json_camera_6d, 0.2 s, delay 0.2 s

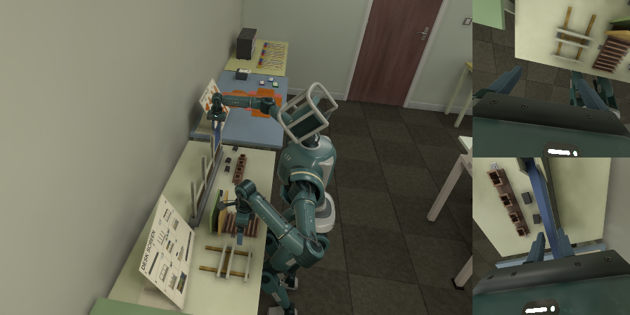R -124 -177 2087, -5 81 58, -99 -14 10, 26. L 22 284 1304, -5 81 58, 16 -57 81, 110. Base. Camera 1342, 5 -81 -58
{"right": {"position": [-0.124, -0.177, 2.087], "rotation": [-0.161, 0.568, -0.807, -0.986, -0.136, 0.100], "gripper": 0.026}, "left": {"position": [0.022, 0.284, 1.304], "rotation": [-0.986, -0.132, 0.100, 0.158, -0.570, 0.806], "gripper": 0.110}, "base": [0.000, 0.000, 0.000]}

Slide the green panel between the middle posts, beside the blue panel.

{"right": {"position": [-0.120, -0.199, 2.023], "rotation": [-0.161, 0.568, -0.807, -0.986, -0.137, 0.100], "gripper": 0.028}, "left": {"position": [0.023, 0.284, 1.304], "rotation": [-0.986, -0.132, 0.100, 0.158, -0.570, 0.806], "gripper": 0.110}, "base": [0.000, 0.000, 0.000]}
